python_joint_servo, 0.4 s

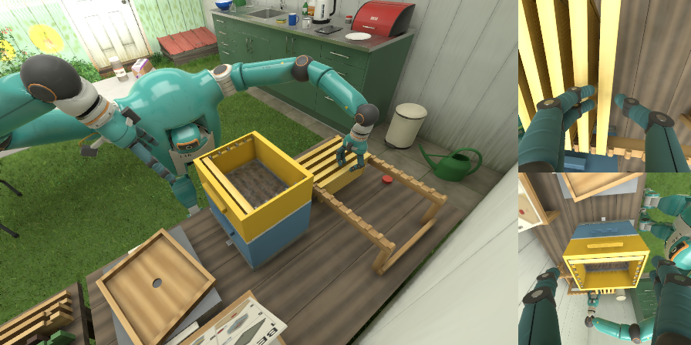R joints 135 77 -80 94 -48 91 54, 459 -161 1185, 0 37 -93, -100 2 0, 126, tips 0 -75 146, 12 74 146, -12 74 147. L joints 109 70 -107 57 -64 79 4, 579 450 878, -9 0 -100, 100 -1 -9, 28, tips 0 23 146, 12 -22 147, -12 -22 147. Torso joints 427. Base. Camera 949 -186 1528, -61 37 -70, 58 81 -8
right.servo_j([2.364, 1.345, -1.397, 1.632, -0.836, 1.597, 0.946])
right.gripper.move(0.126)
right.move_thumb(0.000, -0.075, 0.146)
right.move_index(0.012, 0.074, 0.146)
right.move_middle(-0.012, 0.074, 0.147)
left.servo_j([1.901, 1.226, -1.859, 0.997, -1.111, 1.375, 0.067])
left.gripper.move(0.028)
left.move_thumb(0.000, 0.023, 0.146)
left.move_index(0.012, -0.022, 0.147)
left.move_middle(-0.012, -0.022, 0.147)
torso.move(0.427)
base.move(0.000, 0.000, 0.000)

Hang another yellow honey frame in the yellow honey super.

right.move_index(0.012, 0.074, 0.147)
right.move_middle(-0.012, 0.073, 0.147)
left.servo_j([1.871, 1.219, -1.857, 1.001, -1.113, 1.344, 0.069])
left.move_thumb(0.000, 0.023, 0.145)
left.move_middle(-0.012, -0.022, 0.146)
